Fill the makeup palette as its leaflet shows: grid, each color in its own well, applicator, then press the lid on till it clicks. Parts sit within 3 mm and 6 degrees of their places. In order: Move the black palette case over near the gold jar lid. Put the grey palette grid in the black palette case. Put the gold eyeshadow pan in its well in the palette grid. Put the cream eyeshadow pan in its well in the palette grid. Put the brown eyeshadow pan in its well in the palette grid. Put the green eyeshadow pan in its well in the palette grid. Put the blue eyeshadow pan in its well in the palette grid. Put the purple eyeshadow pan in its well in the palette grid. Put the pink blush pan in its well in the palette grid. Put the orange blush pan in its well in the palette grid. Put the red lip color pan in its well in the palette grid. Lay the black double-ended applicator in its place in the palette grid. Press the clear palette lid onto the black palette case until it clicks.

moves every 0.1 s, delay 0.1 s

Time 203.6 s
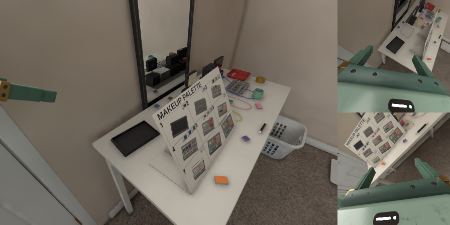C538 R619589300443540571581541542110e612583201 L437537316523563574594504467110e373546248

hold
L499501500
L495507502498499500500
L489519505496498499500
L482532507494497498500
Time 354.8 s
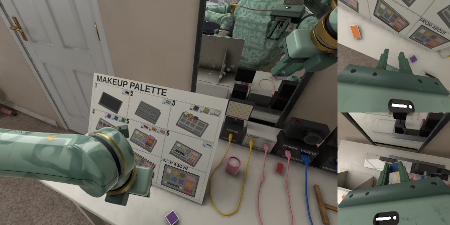C538 R576543349502579562600500497025e624543285 L481599300506596529598500481029e406539280

B472536426
B471537423
B470538421
B470538421
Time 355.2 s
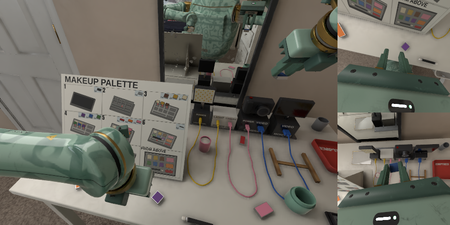C538 R576543349502579562600500497025e624543285 L481599300506596529598500481029e406539280

B471537423
B472536426
B474533431
B477530438
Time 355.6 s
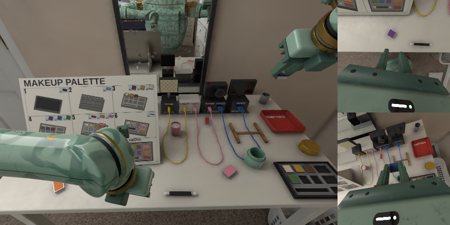C538 R576543349502579562600500497025e624543285 L481599300506596529598500481029e406539280

B480525447
B483521456
R500500500 B487516467
B491510478
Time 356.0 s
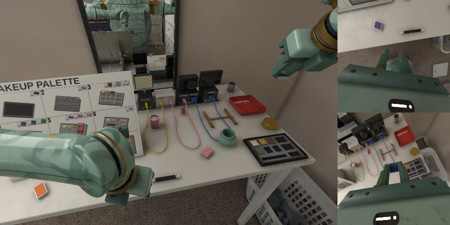C538 R576543349502579562600500497025e624543285 L481599300506596529598500481029e406539280

B495504490
hold
hold
hold
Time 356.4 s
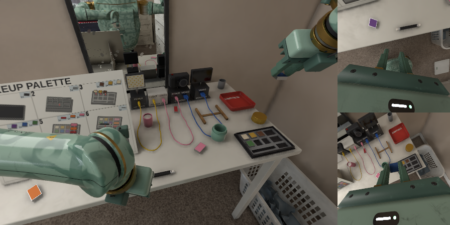C538 R576543349502579562600500497025e624543285 L481599300506596529598500481029e406539280

hold
hold
R502510500499499501500
R504522499498498501500
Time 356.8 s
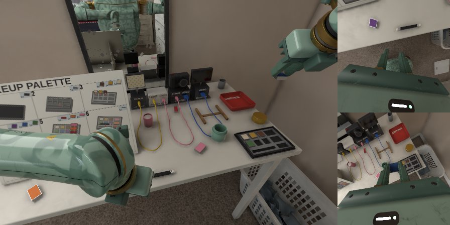C538 R576543349502579562600500497025e624543285 L481599300506596529598500481029e406539280

R507536499497496502500
R509546499497495504500
R511551499496494504500
R511553499496494504500
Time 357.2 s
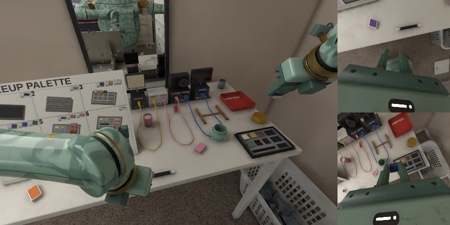C538 R579560350495581558600503503025e630546276 L481599300506596529598500481029e406539280

R510555500496494504500
R510555500496493505500
R512555499496493505500
R513554499496494504500
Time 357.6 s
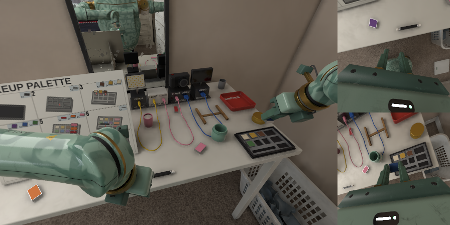C538 R583584350485584552599510513025e635539264 L481599300506596529598500481029e406539280

R512551500496496503500
R512546500497497503500
R510534500498497502500
R507521499
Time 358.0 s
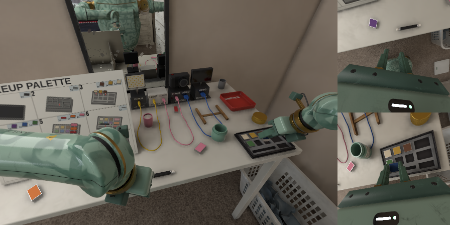C538 R589605350478586546597515519025e635540264 L481599300506596529598500481029e406539280

R503510499
R501503499500500500500
R500500499
hold
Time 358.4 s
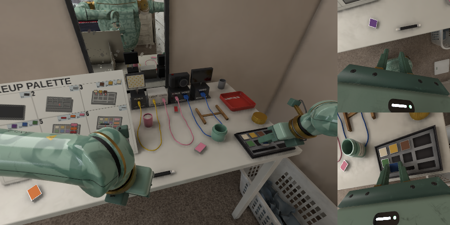C538 R590609350477586545597515520025e635542264 L481599300506596529598500481029e406539280

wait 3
R499502505
R499505510
R499507512
R499507509
